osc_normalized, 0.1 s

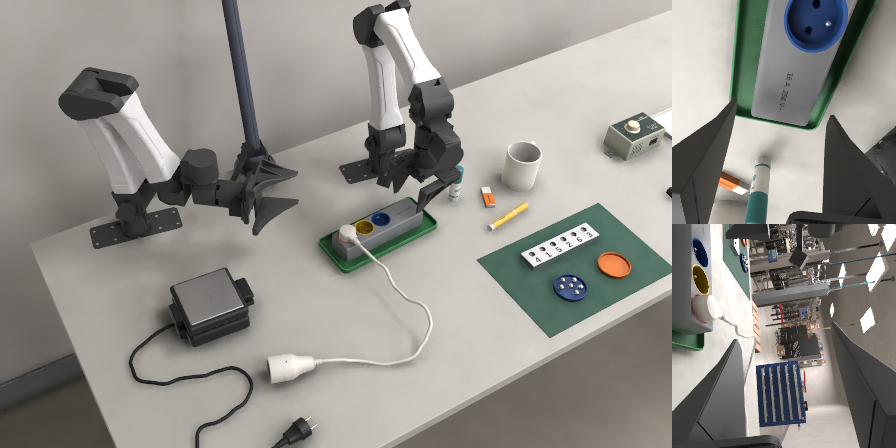R 221 20 163, 50 86 1, -4 2 100, 75. L 259 272 79, 0 2 -100, -97 -26 -1, 75. Camera 1353 -343 1288, -64 26 -72, 36 93 2

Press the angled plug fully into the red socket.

[0.000, 0.000, 0.000, 0.000, 0.000, 0.000, -0.99, -0.003, -0.001, 0.057, 0.000, 0.006, -0.001, -0.99]
